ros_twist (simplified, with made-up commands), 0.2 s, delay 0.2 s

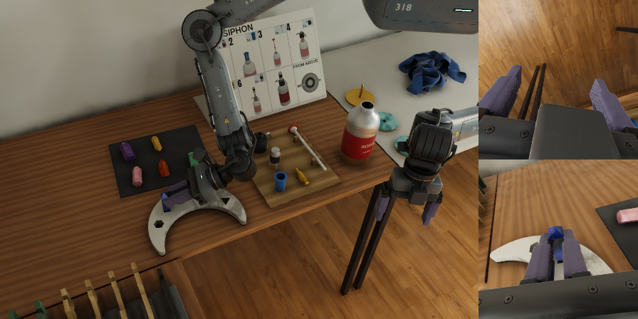R 383 -607 847, 29 -88 -37, -95 -32 0, 17. L 448 -43 939, 12 -3 -99, -1 -100 3, 94. Base. Camera 1109 -351 1781, -69 -7 -72, -10 99 0

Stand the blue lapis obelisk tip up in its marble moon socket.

right_twist: {linear: {x: -0.003, y: 0.000, z: -0.030}, angular: {x: 0.04, y: 0.00, z: 0.00}}
right_gripper: {position: 0.008}
left_twist: {linear: {x: 0.000, y: 0.000, z: 0.000}, angular: {x: 0.00, y: 0.00, z: 0.00}}
left_gripper: {position: 0.094}
cmd_vel: {linear: {x: 0.000, y: 0.000}, angular: {z: 0.00}}
